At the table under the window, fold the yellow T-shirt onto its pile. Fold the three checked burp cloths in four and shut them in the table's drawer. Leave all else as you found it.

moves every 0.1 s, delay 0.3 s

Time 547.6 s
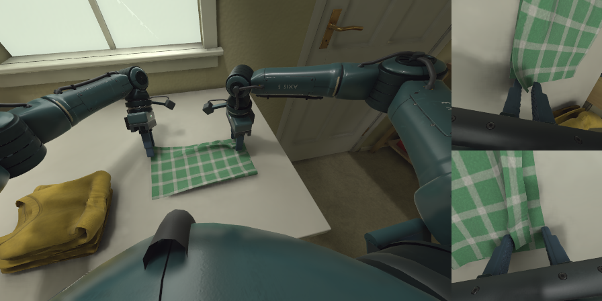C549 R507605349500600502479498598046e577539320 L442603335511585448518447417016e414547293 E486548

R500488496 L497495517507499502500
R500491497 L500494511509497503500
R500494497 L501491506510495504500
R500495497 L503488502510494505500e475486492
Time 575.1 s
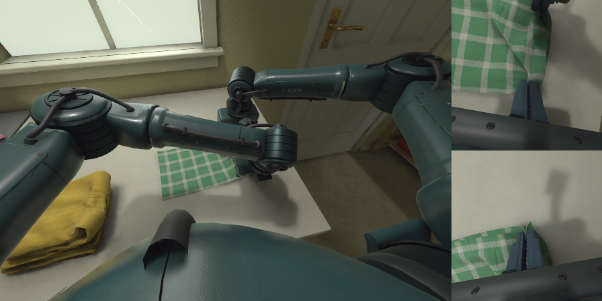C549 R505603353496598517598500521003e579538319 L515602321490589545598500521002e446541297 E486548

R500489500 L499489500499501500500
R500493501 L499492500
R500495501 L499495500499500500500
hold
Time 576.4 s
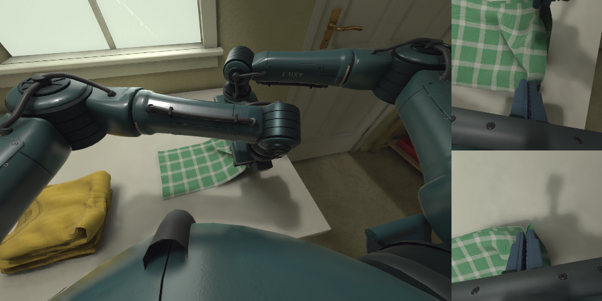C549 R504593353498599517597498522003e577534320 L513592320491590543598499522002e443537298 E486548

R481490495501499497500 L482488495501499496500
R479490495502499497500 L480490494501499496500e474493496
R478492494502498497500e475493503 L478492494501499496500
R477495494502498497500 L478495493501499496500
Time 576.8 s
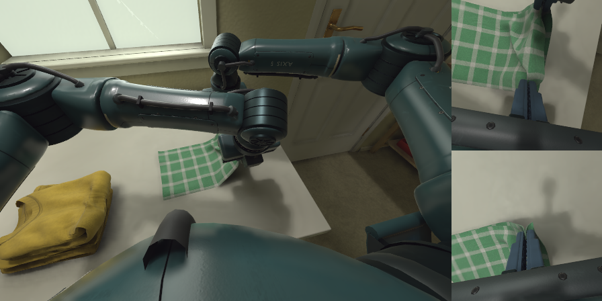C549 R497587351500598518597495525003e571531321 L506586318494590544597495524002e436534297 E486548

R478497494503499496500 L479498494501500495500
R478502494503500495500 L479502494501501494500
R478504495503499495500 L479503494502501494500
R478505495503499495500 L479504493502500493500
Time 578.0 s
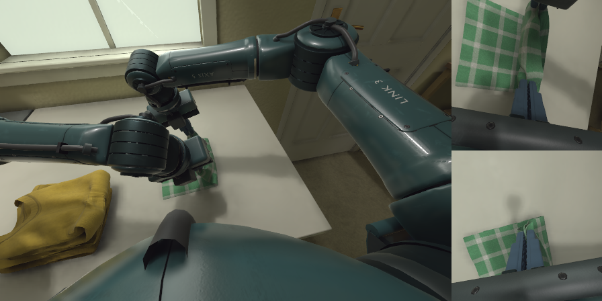C549 R470588344519594529593473525003e536528321 L480587311517585550592468521002e397540284 E486548

R485516496503500496500 L485517495502501494500
R486516496504500496500 L486517495502502494500e477511472
R488515496503500496500 L487516496502501495500e481508475
R490513497502500497500 L489514497502501496500
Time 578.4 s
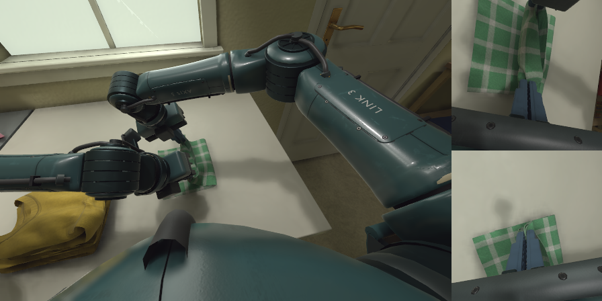C549 R463595342525591533591466524003e525531319 L474594309526581553590460518002e386546274 E486548

R492511499502500498500 L492511497501501497500
R494508499 L495508498500501498500
L498504499500500499500
hold
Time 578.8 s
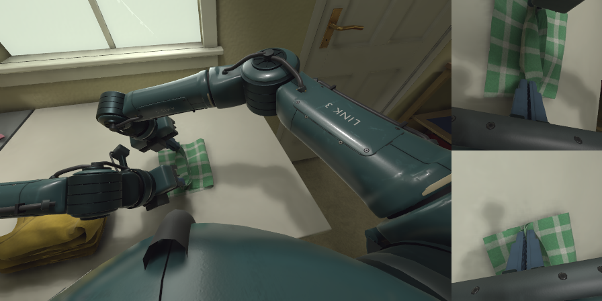C549 R459601340530588536589461522003e516536315 L468601308532578554587453515002e378551264 E486548

R500501500
hold
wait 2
R498500500
R497501499500499500500
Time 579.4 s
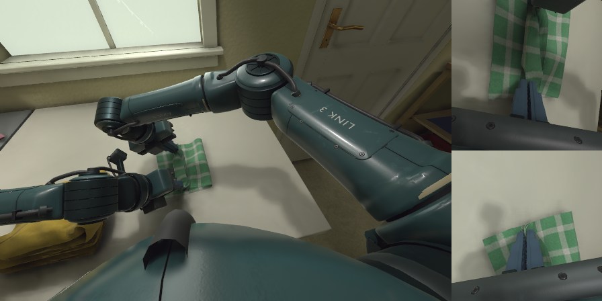C549 R457603340530588537589460522003e514537314 L468602308533577554586452515002e376552261 E486548

R496501499500498501500 L499501499500499500500
R497501499
R497500499500499501500 L499501499499499500500
R496501499499498502500
L499501500
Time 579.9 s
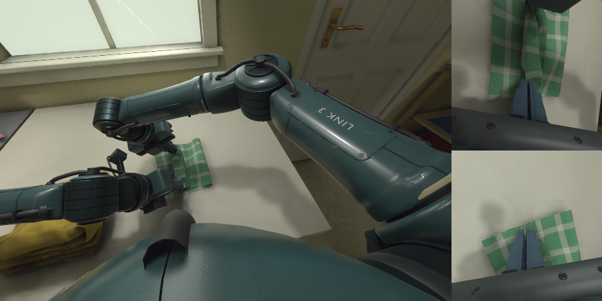C549 R456603340529588538589461523003e514537314 L467602308533577555586452515002e376552261 E486548

hold
hold
hold
R500500500500500499517 L501501500500500501518
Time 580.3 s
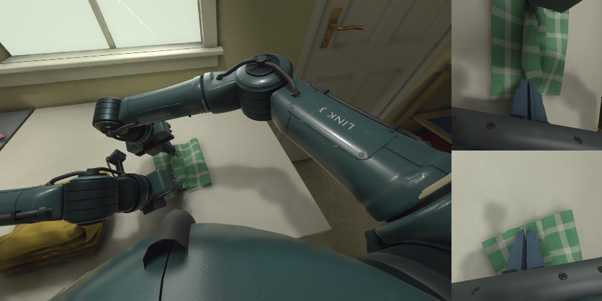C549 R455603339526589537589463525003e514537314 L467602307532577554586452517002e376552261 E486548

hold
L500500500
hold
R500501500
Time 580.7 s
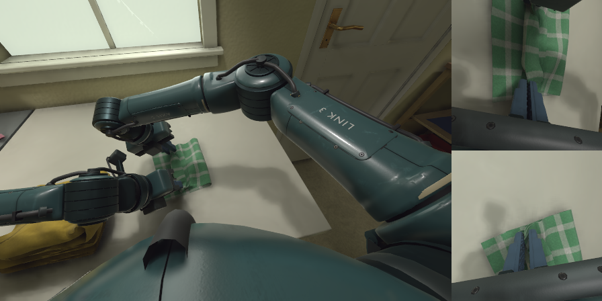C549 R455603339527589537589462526013e514537314 L467602307532578554587453517007e376552261 E486548

hold
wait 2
R500498500499500503500 L500498501499499503500
R499495500497500505500 L500495501497498506500
R500492500494500507500 L500493501496497510500
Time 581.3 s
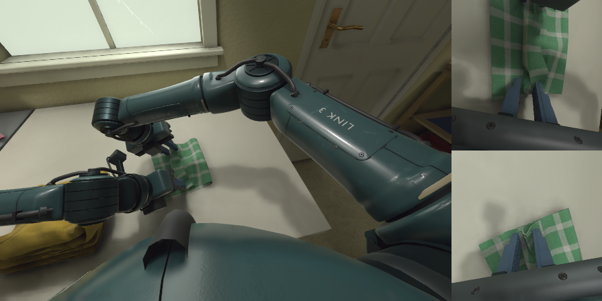C549 R455603339527589537589462526020e514537314 L467602307532578554587453517020e376552261 E486548

R501491500493500509500 L500492501495497513500
R502491500492499509500 L502492502495497514500
R504492500490499509500 L504492502494497513500e525482530
R505493500489500509500 L505492502494497513500
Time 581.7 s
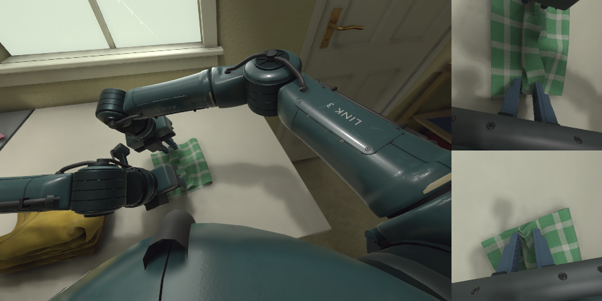C549 R455601339520593532592471528020e518536316 L467600308521583552591463521020e380550267 E486548

R508494500489500509500 L507492503494497513500
R509495499490499508500 L509493503494497512500
R510496500492500507500 L509495503495497511500
R507497500494500505500 L507496502496498508500
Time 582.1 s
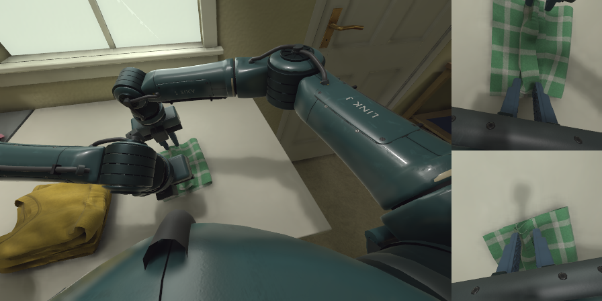C549 R457597339506598519594488531020e527536320 L469596308502589545595484527020e391543279 E486548

R505498500496500503500 L505497502497499505500
R503499500 L503499501499500503500
R501500500499500501500
L500500500500500500500
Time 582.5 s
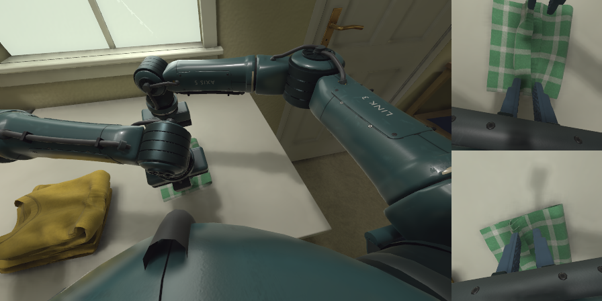C549 R460596339497600508595500532020e536537322 L472594309488591539595499532020e403539288 E486548

R500500500
R501500500 L501500501
R504500502500498499500 L505501504500498500500
R508501504500496499500 L510501507500496500500
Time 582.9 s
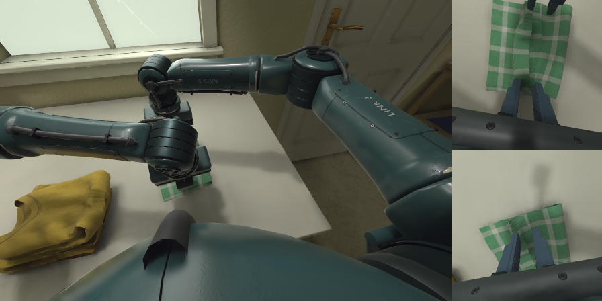C549 R461595339496600507595502532020e538538322 L472594310486591538595501532020e405539289 E486548

R511502505500495499500 L513503509500494500500
R513504505499494500500 L514505510500493500500
R511507504499494500500 L512507509500494500500
R508509503500496500500 L509509506500495500500
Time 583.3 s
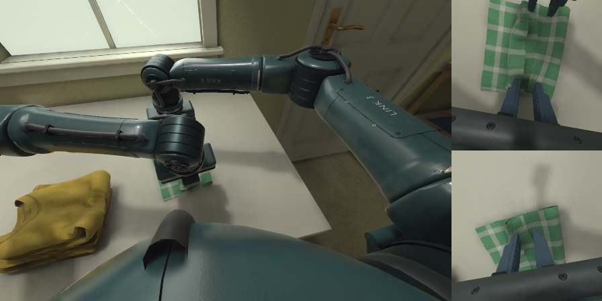C549 R464596340497600506593501537020e540538323 L476595312484591537593501537020e410540291 E486548

R504512502500498499500 L505513503
R503514501 L503515502
R502513501 L501513501
R501510501 L501510500
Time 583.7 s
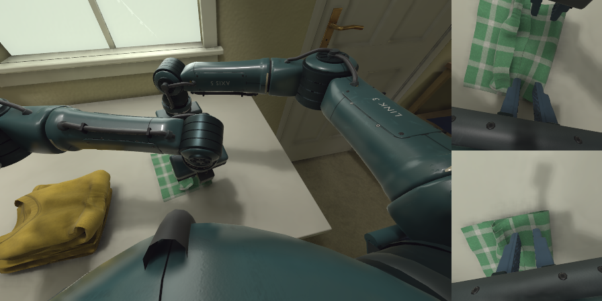C549 R467599342496600506591501542020e543539323 L480598315482591536590501543020e415542293 E486548

R500505500
L500502500
hold
hold
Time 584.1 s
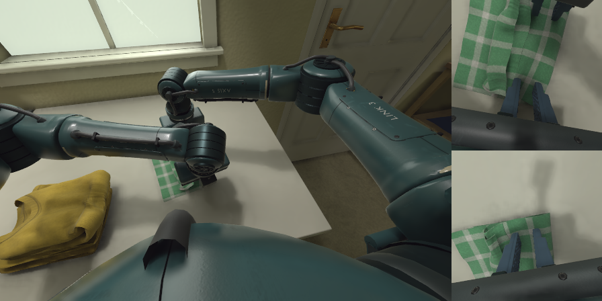C549 R468604342497600505591501542020e543541323 L480603315482591536590501543020e416545293 E486548

R500501500
R500502500 L500501501
R500503500 L500502501
L499502501
R500502500 L499502500
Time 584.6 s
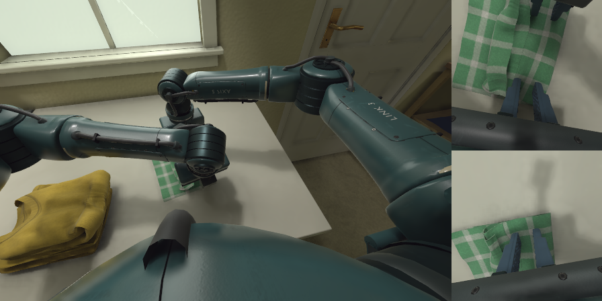C549 R468604342497600505591501543020e543542323 L480603315482591536590501543020e416545293 E486548

R500503500 L500502500
R500504500 L500502501
L500502501
L499502501
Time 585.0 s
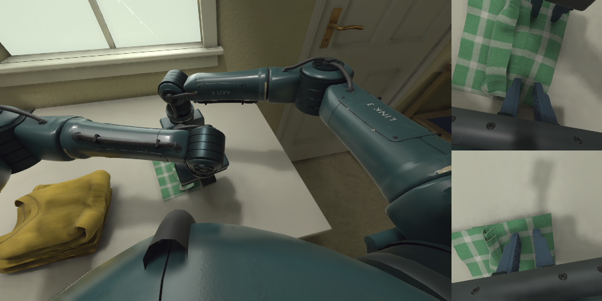C549 R468605342497600505591501542020e543542323 L480604316482591536590501543020e415545293 E486548

hold
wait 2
R497503499500500500540 L497501499500500500540
R492503496500500500540 L491501496500500500540
R489502495500500500540 L488502495499500500540
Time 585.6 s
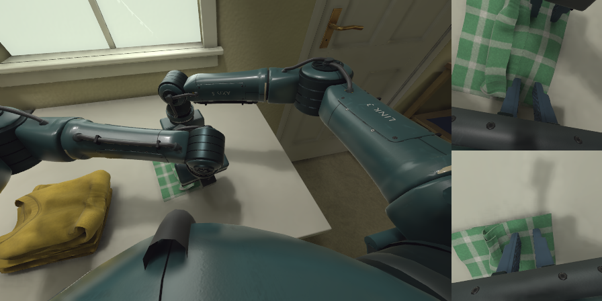C549 R468605342497600506591501542020e543542323 L480604316482591536590501543020e415546293 E486548

R490502495500500500540 L489502496499500500540
R491502496500500500540 L491501496500500501540
R492502496500500500540 L491501496500500501540
R492502496500500500540 L491501497500500500540
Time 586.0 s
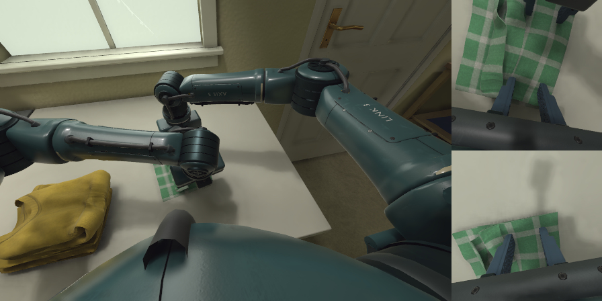C549 R465605341497600506591501542043e541542323 L477604315482591536590501543039e413546292 E486548

R492502496500500500536 L492502497499500500540
R492502497 L492502496
R492502496 L492501496
R493502497 L493502497
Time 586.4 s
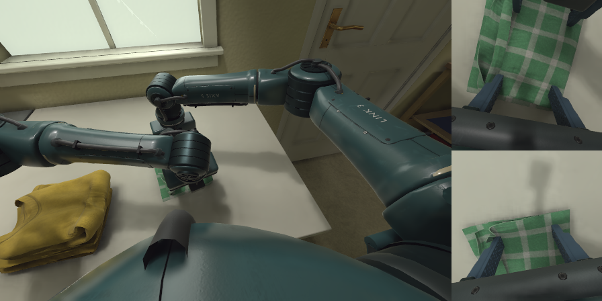C549 R461605339497600506591501542079e537542322 L474604313482591536590501543075e409546291 E486548

R496502498 L496502498
R498502499
R499502500500500500500
hold
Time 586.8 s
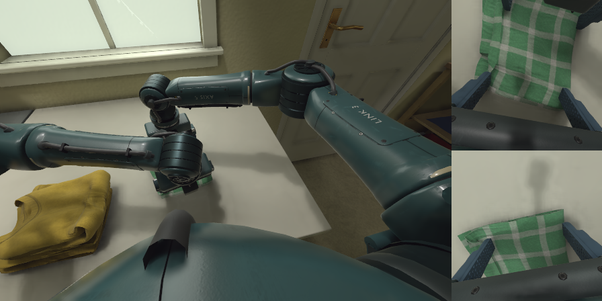C549 R459605338497600506590501543106e535543322 L471604312482592536590501543106e406546289 E486548

R499502500
R499502500500500500500
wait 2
R499493499 L500493499500500500500
R499485499 L500484498
R499479500501500499500 L500476498500501500500
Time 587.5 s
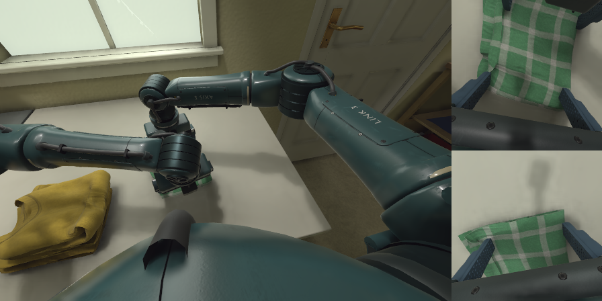C549 R458605338496600505590501543106e535543322 L470604311482591536590501543106e406546289 E486548

R499479500 L499472498500503501500
R499484498 L496473499500508503500
R500490497 L491476500499513505500
R500494497499501500500 L486479499499515506500
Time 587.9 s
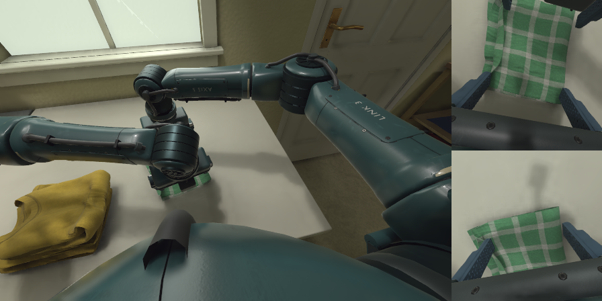C549 R458599337497600506590500543106e534540322 L470597311483591537591500542106e405543289 E486548

R499495497 L483481498499516506500
R499496496499500499500 L480483497499516506500e479483485
R500496495 L479484497499515506500
R501497495 L481486497499515506500
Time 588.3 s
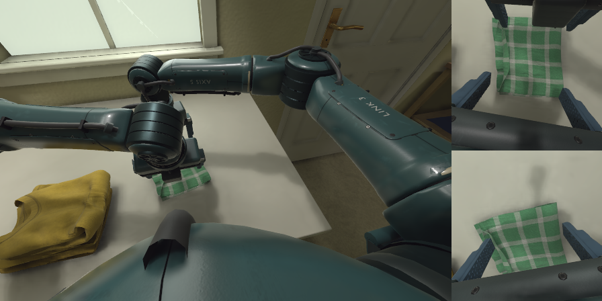C549 R458594336497600505591500542106e534537322 L466587310483591539597507525106e401536287 E486548

R501498496499500500500 L483487497499515506500
R501499496 L483487498499515507500
R500499495 L483487498500515507500
R501499495499500499500 L483488498500515507500
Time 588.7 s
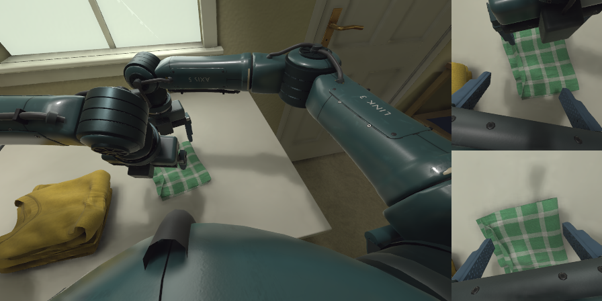C549 R458593334498600505590500543106e534536322 L458580309485590542599516502106e392530280 E486548

R501498495 L483489497500515507500
R501499495499500499500 L484489497500515507500
R501499494499500500500 L484489497500515507500
R501499494499500500500 L484490498500515508500
